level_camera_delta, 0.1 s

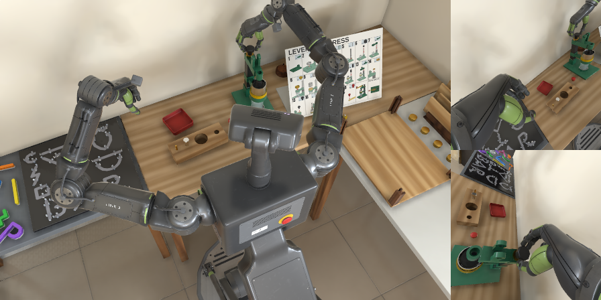R 68 1027 1163, -1 100 1, -100 -1 6, 31, tips 15 23 125, 24 69 125, 6 69 125, -10 40 66, -22 39 59. L -295 897 775, 25 97 5, 15 1 -99, 35, tips 16 -21 125, 21 -72 125, 5 -72 125, -13 -72 122, -27 -75 109. Base. Camera 1309, -2 83 56, 100 3 0

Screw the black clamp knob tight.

R500500501500523500492t501511498i499497500m500496499r500500500l501501499 L500500500500500500501t500500500i500499500m500500500r500500500l500500500 B500500500
